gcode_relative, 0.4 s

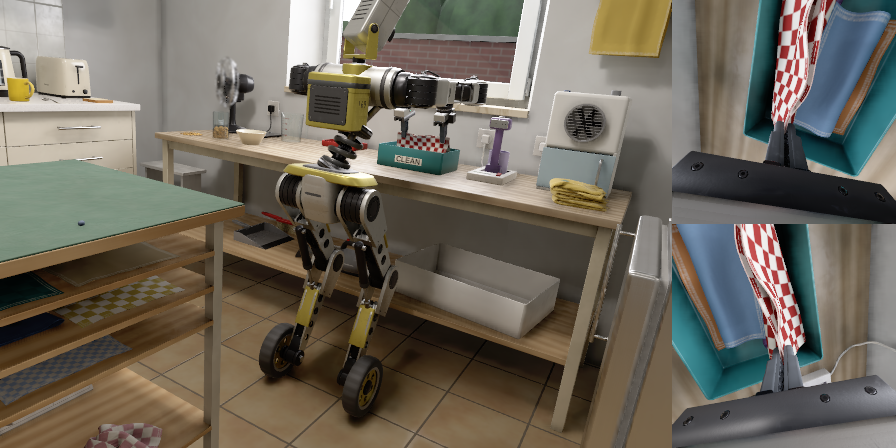R 615 -105 910, 26 0 -97, 97 0 26, 3. L 614 71 909, 25 0 -97, -97 0 -25, 3. Base. Camera -1423 -845 1121, 82 49 -28, 53 -84 8

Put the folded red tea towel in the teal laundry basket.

T1 G91 G1 X-21.8 Y-0.2 Z-20.8 A-0.4 B1.3 C-0.1 S0.0
T2 G91 G1 X-22.0 Y-0.4 Z-20.7 A0.3 B1.1 C0.0 S0.0
